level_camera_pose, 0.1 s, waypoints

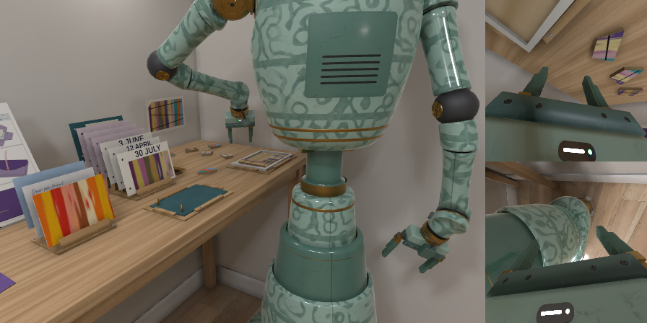R 473 571 857, -32 87 38, 91 39 -14, 110. L -14 277 1275, 1 91 42, -100 3 -5, 67. Base. Camera 1139, -1 28 96, 100 2 0
R618643464468587538591539486110 L496569569501591542400503495067 B500500500

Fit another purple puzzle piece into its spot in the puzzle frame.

L485570580496594535403505476067
